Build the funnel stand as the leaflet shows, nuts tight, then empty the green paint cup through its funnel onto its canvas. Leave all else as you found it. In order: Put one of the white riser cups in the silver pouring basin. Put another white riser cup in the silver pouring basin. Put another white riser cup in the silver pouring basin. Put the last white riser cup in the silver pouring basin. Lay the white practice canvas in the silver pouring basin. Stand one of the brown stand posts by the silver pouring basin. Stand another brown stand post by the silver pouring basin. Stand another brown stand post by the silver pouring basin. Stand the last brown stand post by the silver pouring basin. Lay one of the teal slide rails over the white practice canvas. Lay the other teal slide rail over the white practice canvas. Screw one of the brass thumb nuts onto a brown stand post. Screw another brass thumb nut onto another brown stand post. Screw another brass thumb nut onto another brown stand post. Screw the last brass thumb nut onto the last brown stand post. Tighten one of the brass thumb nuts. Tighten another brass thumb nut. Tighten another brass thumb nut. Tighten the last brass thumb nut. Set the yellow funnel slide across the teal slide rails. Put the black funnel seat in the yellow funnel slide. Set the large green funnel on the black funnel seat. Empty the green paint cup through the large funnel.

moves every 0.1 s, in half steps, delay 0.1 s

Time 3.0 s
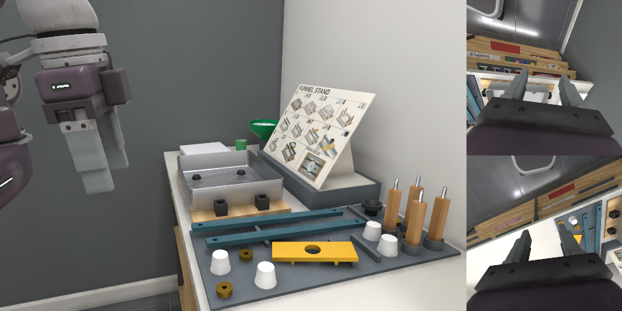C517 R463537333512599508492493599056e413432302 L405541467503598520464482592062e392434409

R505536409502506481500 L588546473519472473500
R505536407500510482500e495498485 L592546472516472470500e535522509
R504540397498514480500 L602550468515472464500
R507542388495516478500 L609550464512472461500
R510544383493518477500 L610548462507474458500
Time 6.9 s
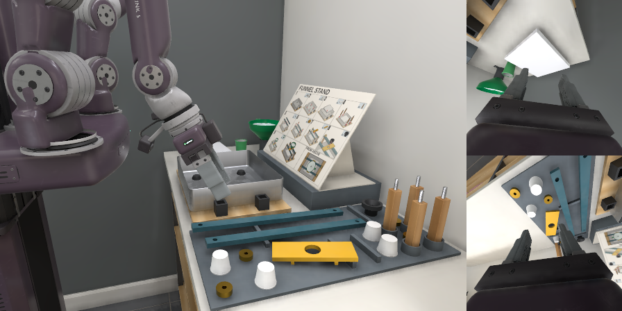C517 R496559383547588502497500600056e456439381 L445563552527582550412500548062e421448508

R499500496 B506515505
B503507502
hold
hold
hold
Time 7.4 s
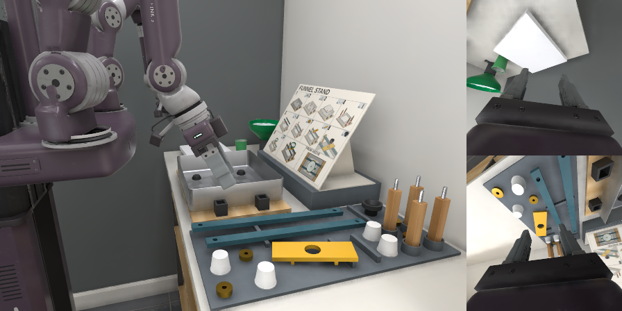C517 R498559392547588503495500600056e458439390 L444563561526582551411500546062e421448516

hold
hold
hold
hold
hold
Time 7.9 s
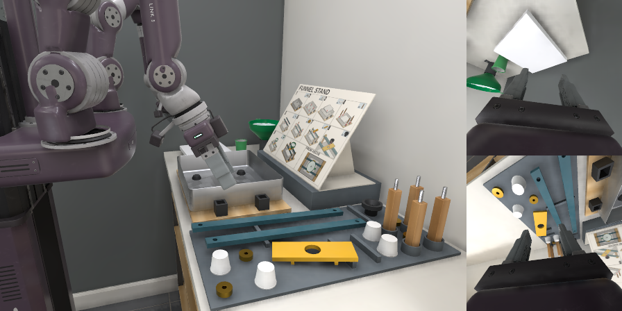C517 R498559393547588503495500600056e458439390 L444563561526582551411500546062e421448517

R492522481500506508500e517514492
R484548465499514516500
R479572449501520522500
R475580442500524527500
R476570448501522522500
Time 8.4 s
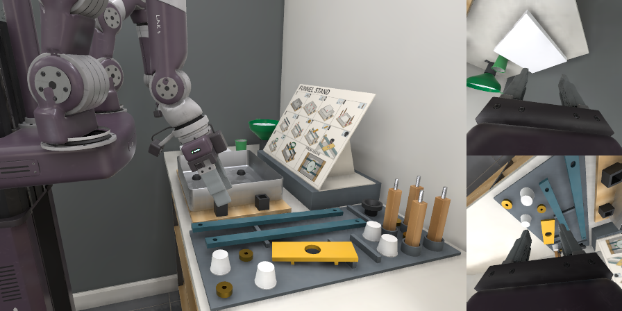C517 R495568386537593499503499600056e467445387 L444563561526582551411500546062e421448516

R482548463501516516500
R488524482500508508500
hold
hold
hold
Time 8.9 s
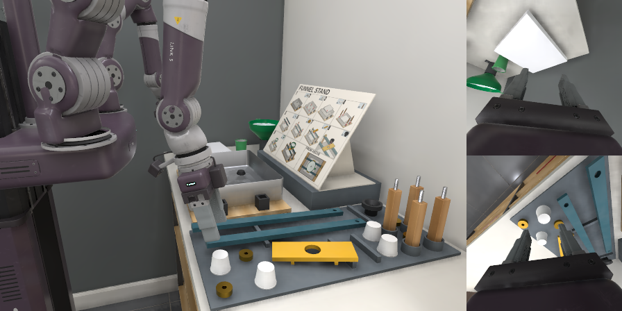C517 R491579378525597496515500599056e476453381 L444563560526582551411500546062e421448516

R500500498
hold
R502512498
R506534499
R510552498
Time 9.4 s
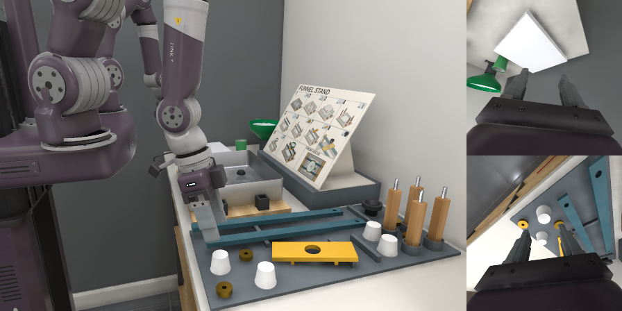C517 R491580378525597496515500599056e477454381 L444563560526582551411500546062e421448516

R510558498
R510554498
R508546498
R504532499
hold
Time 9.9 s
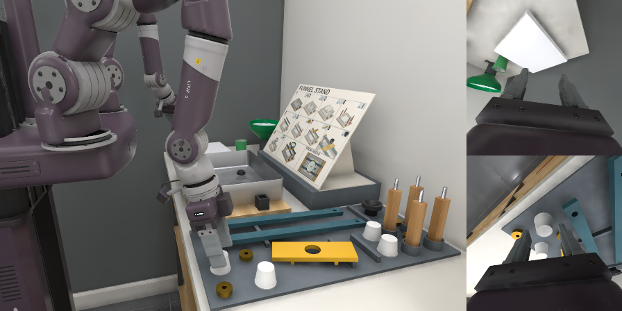C517 R494594378525597496515500599056e488469379 L444563560526582551411500546062e421448516

hold
hold
R498498498500500500475
hold
hold
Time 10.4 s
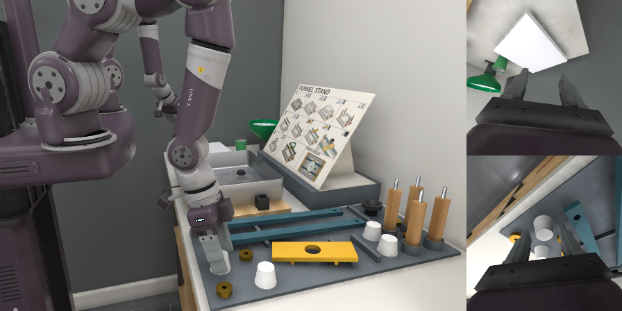C517 R494596378525597496515500599053e489471379 L444563560526582551411500546062e421448516

hold
R500494500
R500472500
R498448500
R496440499
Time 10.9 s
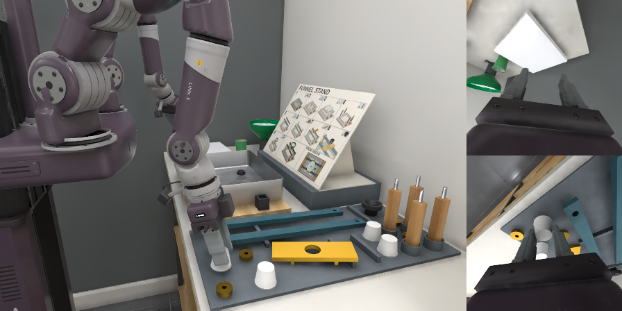C517 R495592378525597496515500599034e487469379 L444563560526582551411500546062e421448516

R496448499
R498470498
hold
hold
hold
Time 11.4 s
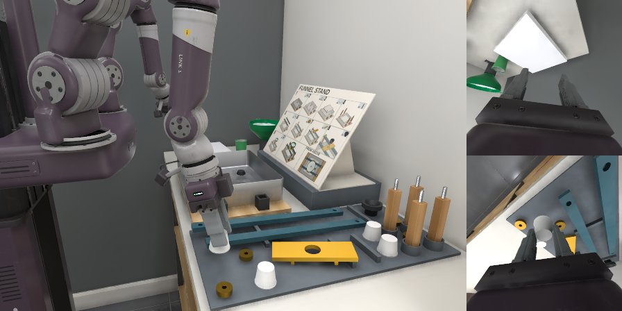C517 R494584378525597496515500599034e480458380 L444563560526582551411500546062e421448516

R498476502
R496454511500496500500
R490444531500488500500
R487446554500478500500e443452541
R484464579500466500500
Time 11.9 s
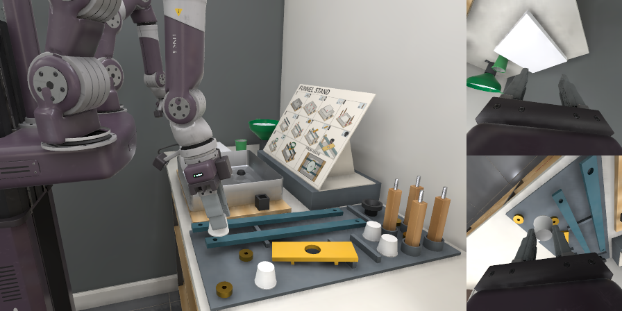C517 R493575382525597497510501600034e474451384 L444563560526582551411500546062e421448516

R481484594502458502500
R481496602502456502500
R481498602502454500500
R479500603502454500500
R478500605502454502500
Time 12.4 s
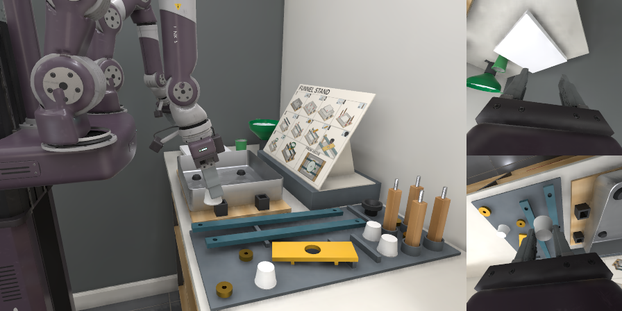C517 R489571407525597506472502596034e466446399 L444563561526582551411500546062e420448516

R476500609502454502500
R477498613504454499500
R476498616505456497500
R475500620507458494500
R475502620511460494500
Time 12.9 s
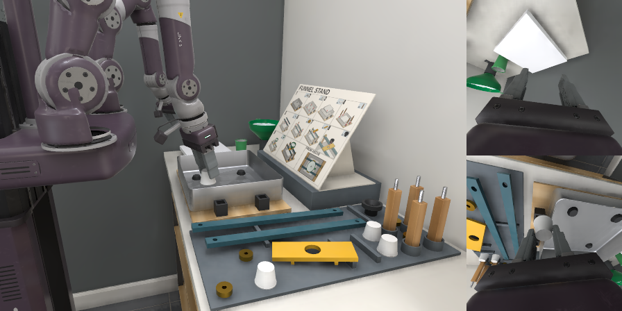C517 R484571436522596516437501578034e460447416 L444563561526582551411500546062e420448516

R477510611511466494500
R482540579504476499500
R489572543497486505500
R496582517493494508500
R497574503493498506500
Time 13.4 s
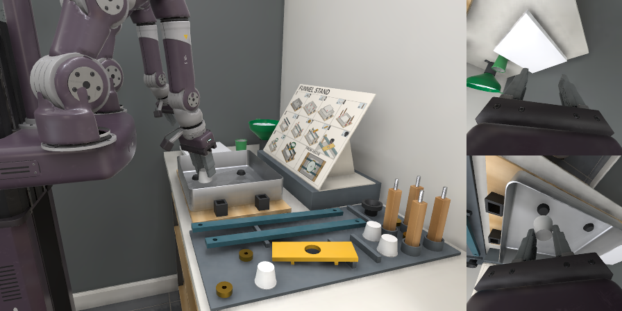C517 R480582457518596522421500562034e460456431 L444563561526582551411500546062e420448516

R497560497
R499544496500500502500e513542514 Le500500502
R500524498
R499508496500500500500
hold
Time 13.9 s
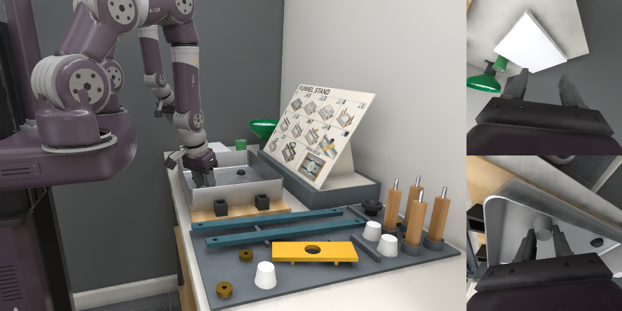C517 R479594457515597520421500562034e465469438 L444563561526582551411500546062e421448516

hold
hold
hold
R497498497
hold
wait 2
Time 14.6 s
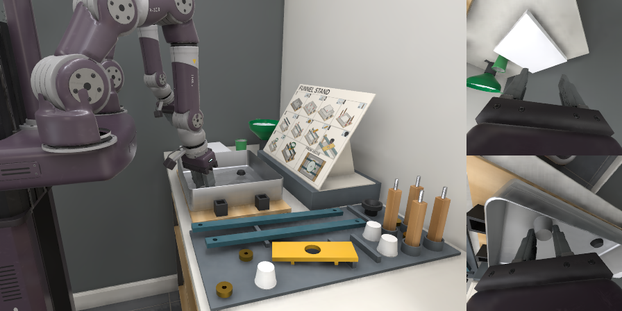C517 R479594457516597520421500561034e464469438 L444563561526582551411500546062e421448516

R499498496500500500522
hold
hold
hold
R500486498502500500500
R500460500505500497500
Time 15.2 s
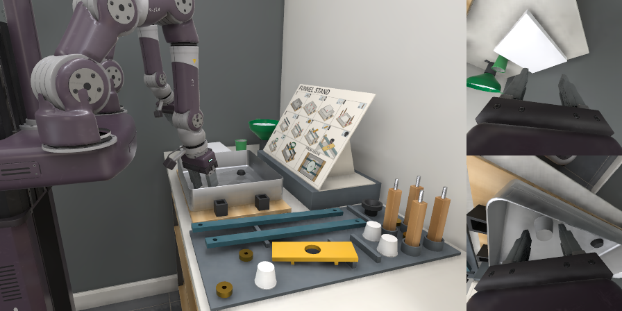C517 R479594457515597520421500561056e465468438 L444563561526582551411500546062e421448516

R500432498507500494500
R499412496509500492500
R510422471507508494500
R526452429502522500500
R537482396498534502500
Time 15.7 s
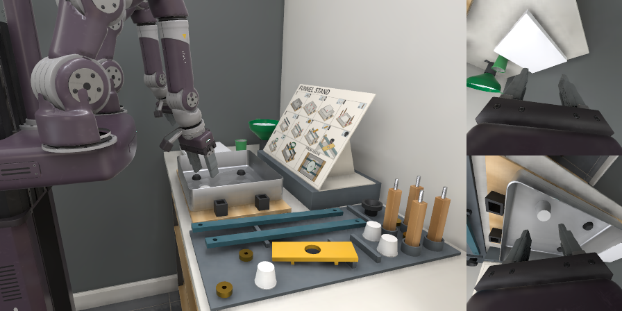C517 R480577455520595525422500563056e458454428 L444563561526582551411500546062e421448516

R544496382500542500500
R547500377501546496500
R547500375502548491500
R545498376502550489500
R544498374502550489500
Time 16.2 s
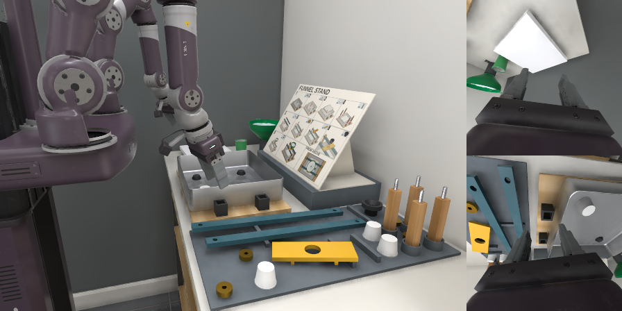C517 R491575426529594518450499587056e466451411 L444563561526582551411500546062e421448516

R546498371502552489500
R544498372500552490500
R544498372499550488500
R544498374497548488500
R541502379497544488500
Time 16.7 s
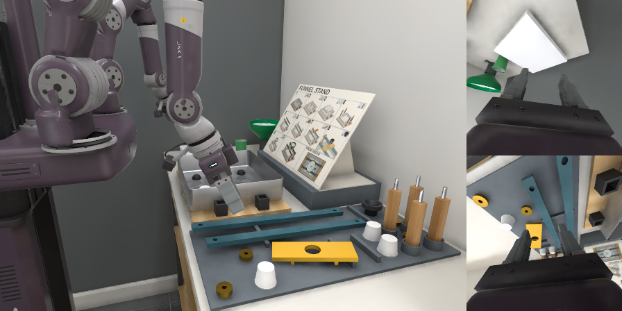C517 R502574394543590504492499600056e471453391 L444563560526582551411500546062e420448516

R537506388496538491500
R527514414496528493500
R516524450497518495500
R506524478
R501514494
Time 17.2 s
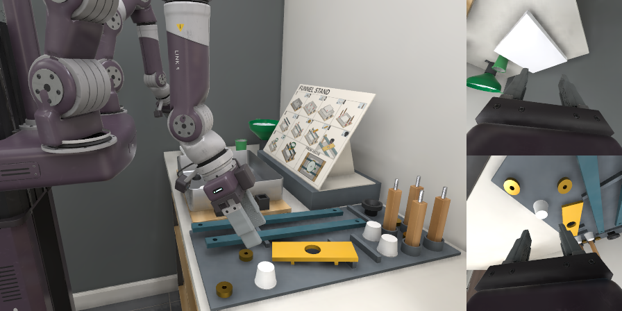C517 R511578370548587490521500598056e476458378 L444563560526582551411500546062e421448516

hold
hold
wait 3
R498498500
hold
hold
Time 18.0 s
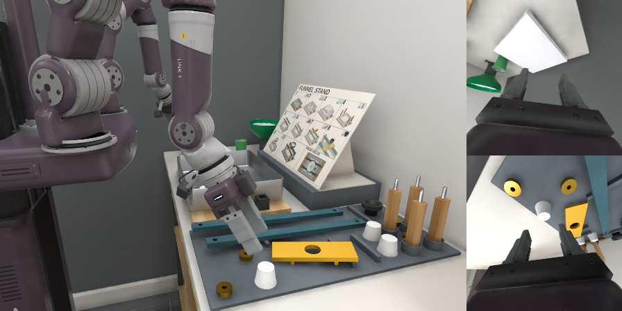C517 R511579369548587489522500598056e477460377 L444563560526582551411500546062e421448516

hold
R508522498
R516544499
R520554498
R522552495
R518546496
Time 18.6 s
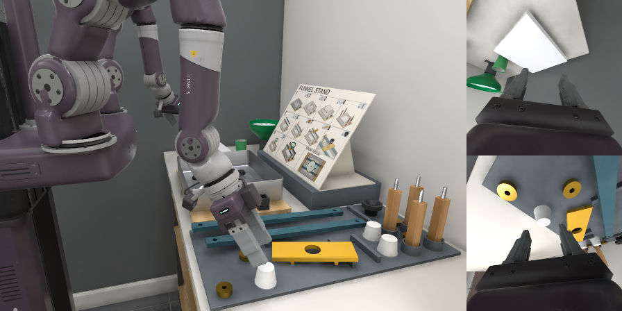C517 R514587369548587489522500598056e483467376 L444563560526582551411500546062e421448516

R512538497
R505520497
hold
hold
R498498500500500500475
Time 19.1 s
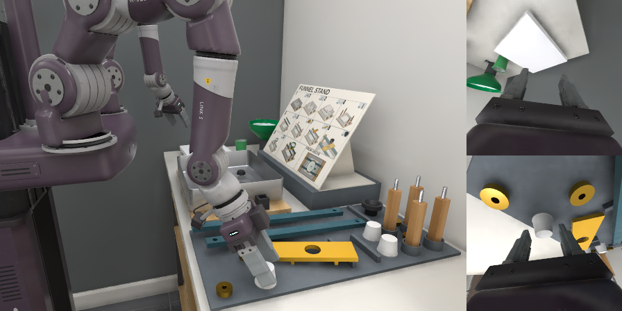C517 R517595368548587489522500598056e487475375 L444563560526582551411500546062e421448516

hold
hold
hold
R498494498
R498472498
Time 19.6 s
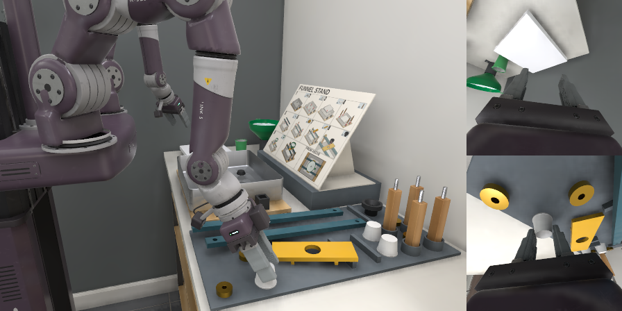C517 R517595368548587489522500598034e487475375 L444563560526582551411500546062e421448516

R498448500
R498440500
R496446501
R498468498
hold
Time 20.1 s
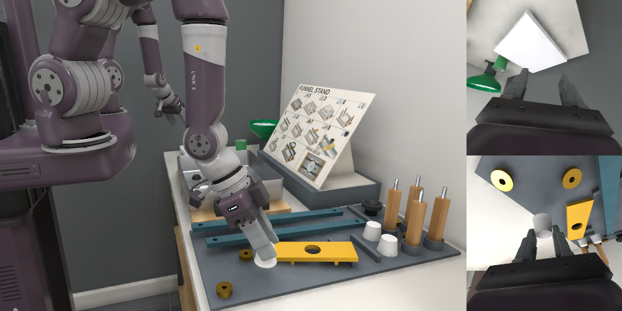C517 R517583369549587489522500598034e481464377 L444563560526582551411500546062e421448516

hold
R500498500
R500494500
R498476502
R498458511500496500500
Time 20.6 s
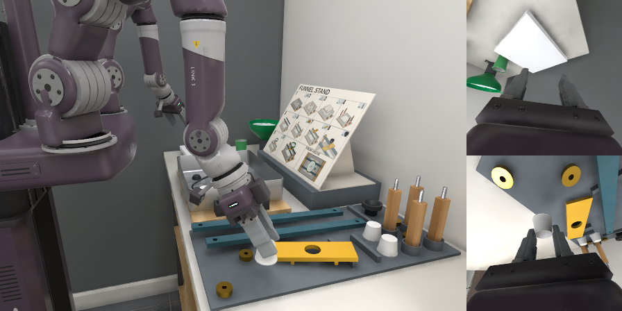C517 R517582369548587489522500598034e480463377 L444563560526582551411500546062e421448516

R499446533500490500500
R500446557502482500500
R502462587502472500500
R502484612500464500500
R502496622500462500500
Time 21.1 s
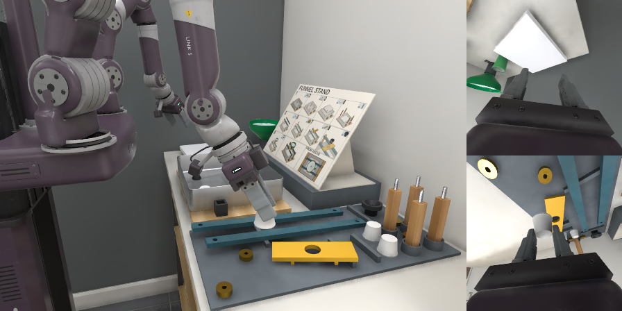C517 R517571383550587497506500600034e472453385 L444563560526582551411500546062e421448516

R502500624502462502500
R502500624502462502500
R502498624502462500500
R500498623502462500500
R500498623502464500500
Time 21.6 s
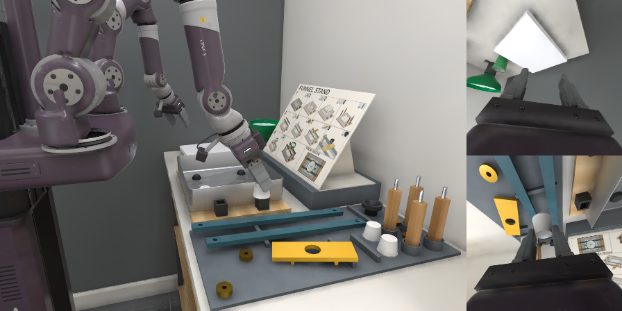C517 R519570416548587513473501596034e472453401 L444563560526582551411500546062e421448516

R500498623502466500500
R498498625502468500500
R498500623502470500500
R499500621504472499500
R499500621505474495500
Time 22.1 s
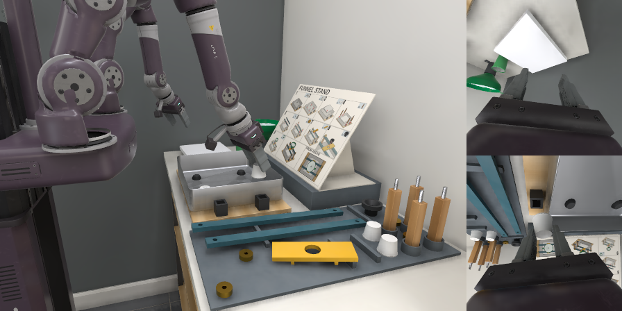C517 R519571448542587526447501585034e471456416 L444563561526582551411500546062e421448516

R500508615507476492500
R499540582503482497500
R498572546499490504500
R497582517497496505500
R498574502
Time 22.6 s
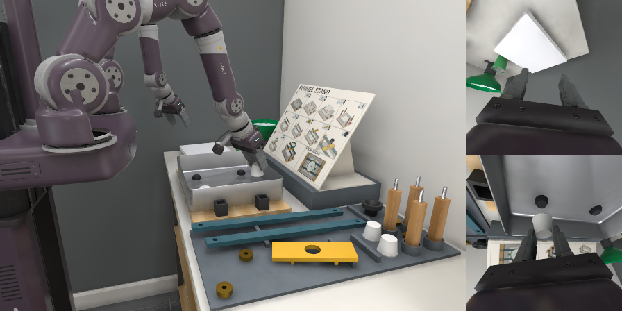C517 R520581469538587532435500576034e473466429 L444563561526582551411500546062e421448516

R498560498
R498544498
R498524498
R497508497
hold
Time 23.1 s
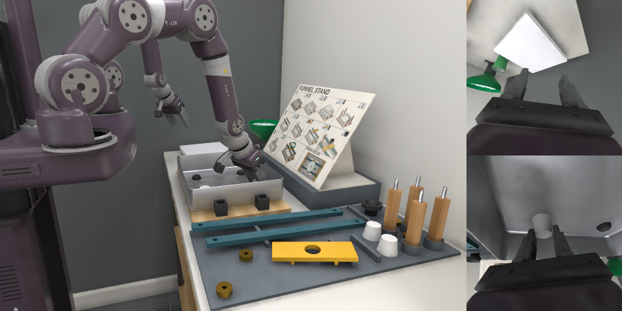C517 R519593469538587532435501576034e478478433 L444563561526582551411500546062e420448516

hold
hold
hold
R500498498500500502522
hold
hold
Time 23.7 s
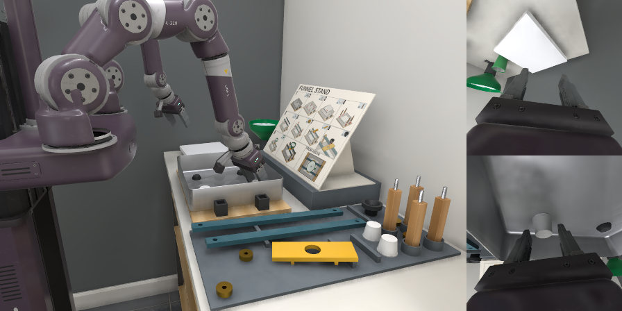C517 R519593469537587532435500576056e478478433 L444563561526582551411500546062e420448516

hold
R498486498
R498460498
R499434496
R499416496
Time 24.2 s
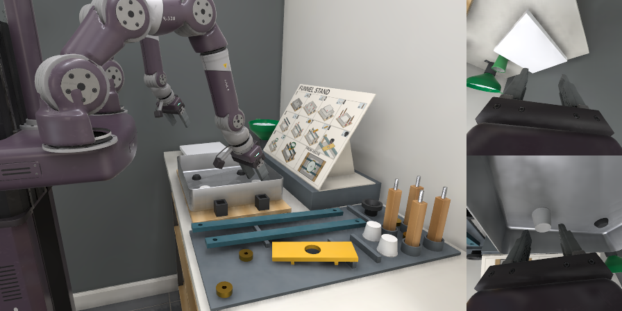C517 R519588469537587532435500576056e477475432 L444563561526582551411500546062e420448516

R516422480500506500500
R547450451497516503500
R572478425495524505500
R583492413497526505500e542500458
R587498408497526505493e544506456
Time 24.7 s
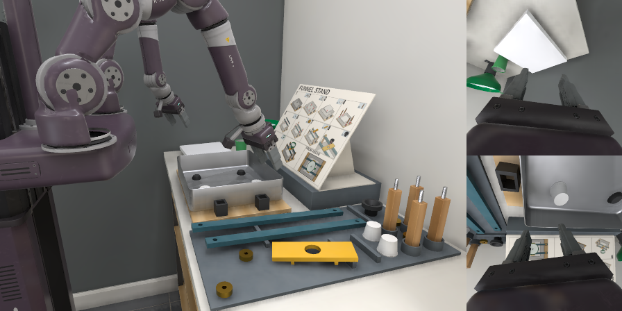C517 R530575459539588526444500583056e476464424 L444563561526582551411500546062e421448516

R588498405497528507500e539518453 Le501500504
R588500403497526507500e537524451 Le500500502
R587498401497526505500
R586498404497526505500
R586500406497524507500
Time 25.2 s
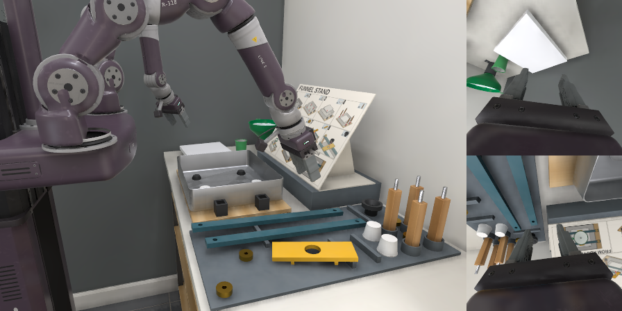C517 R552575435538591515465500594049e486468412 L444563561526582551411500546062e421448517

R584500406497522507500
R584500406497522505500
R580502413497520505500
R573506421497518505500
R555514441498514502500
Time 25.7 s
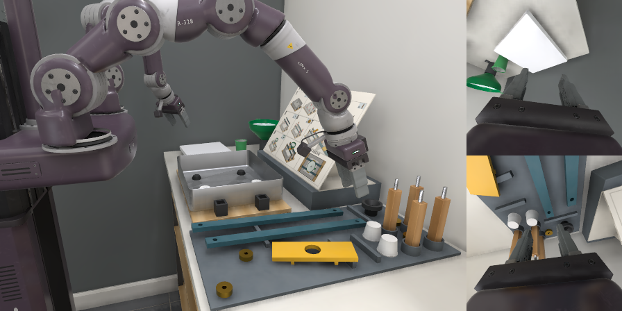C517 R574575412534594506484499599049e497478401 L444563560526582551411500546062e421448517

R530522467
R512522487500502500500
hold
hold
hold
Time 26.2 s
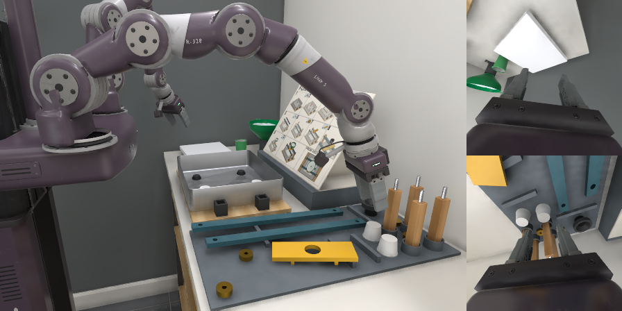C517 R580580406533594504488499599049e502488397 L444563560526582551411500546062e421448517

hold
R504524499
R508548500
R513560501
R513556501500500498500
R511550502
